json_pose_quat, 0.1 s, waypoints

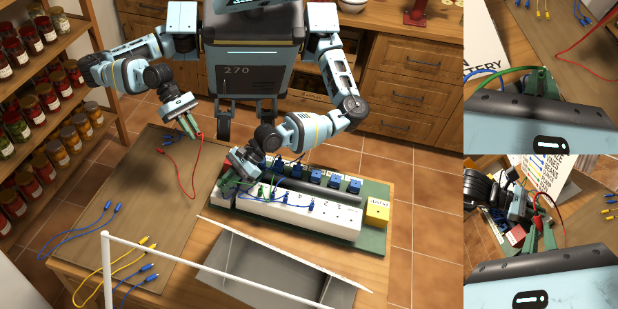R 490 -183 226, 59 53 -61, 67 -74 0, 13. L 584 -96 92, 40 -66 -64, -85 -52 1, 13. Base. Camera 1311 -75 1023, -68 0 -73, 0 100 1
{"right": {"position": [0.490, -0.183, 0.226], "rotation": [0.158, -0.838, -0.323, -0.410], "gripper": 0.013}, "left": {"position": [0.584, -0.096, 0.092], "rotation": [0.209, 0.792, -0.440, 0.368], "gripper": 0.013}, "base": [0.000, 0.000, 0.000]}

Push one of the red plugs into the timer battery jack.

{"right": {"position": [0.489, -0.183, 0.227], "gripper": 0.000}, "left": {"position": [0.585, -0.096, 0.086], "gripper": 0.000}}
